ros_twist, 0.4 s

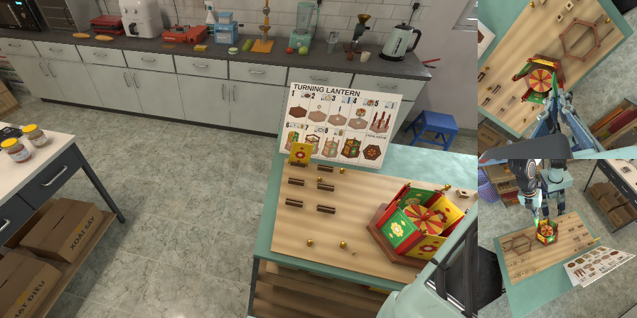R 435 -337 310, 0 2 -100, -51 -86 -1, 3. Base. Camera -2 154 721, 68 17 -71, 25 -97 0

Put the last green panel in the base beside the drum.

twist: {linear: {x: -0.007, y: -0.009, z: -0.015}, angular: {x: -0.01, y: -0.01, z: 0.02}}
gripper: {position: 0.000}
cmd_vel: {linear: {x: 0.000, y: 0.000}, angular: {z: 0.000}}
